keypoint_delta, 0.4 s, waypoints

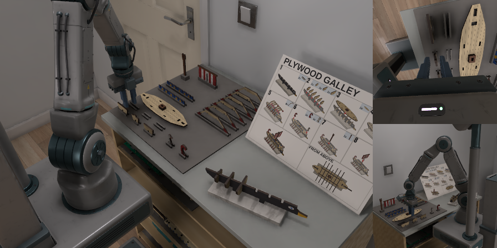R -239 753 1020, 0 100 0, 81 0 59, 22. Base. Camera 840, -3 65 76, 100 5 0

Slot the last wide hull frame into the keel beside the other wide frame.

R470529532501501499497501504 B500500500
